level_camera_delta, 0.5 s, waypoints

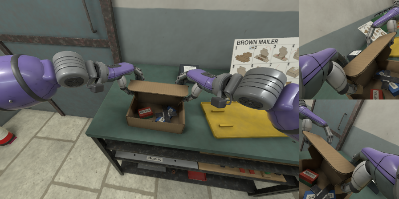R 123 297 327, -30 91 29, -33 -38 86, 45, tips 15 17 125, 21 77 125, 4 77 125, -13 78 122. L -52 295 357, 37 91 18, -59 38 -71, 46, tips 14 -17 124, 21 -78 126, 4 -77 125, -12 -78 122. Base. Head 10 46. Camera 465, 0 72 70, 100 0 0

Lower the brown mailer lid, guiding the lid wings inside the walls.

R496523478524493497501t502499500i500500500m500500500r500500500 L495523478524507495500t504500500m500499500r500500500
